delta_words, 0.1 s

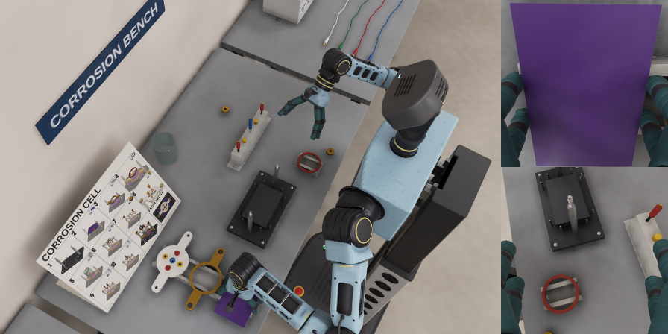R 187 1251 882, -45 74 -50, -74 0 67, 112, tips 19 -66 131, 19 66 131, -19 66 131, -19 -66 131. L 6 1458 387, -4 100 -7, -89 0 46, 100, tips 18 58 132, 19 -57 132, -19 -58 132, -19 58 132. Base. Camera 2329, 2 87 50, 100 -3 0

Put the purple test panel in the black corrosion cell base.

R right 0t500500500i500500500m500500500r500500500 L right 1 down 2 tipaway 0 close 19t500467500i500550496m500550496r500450496 B500500500
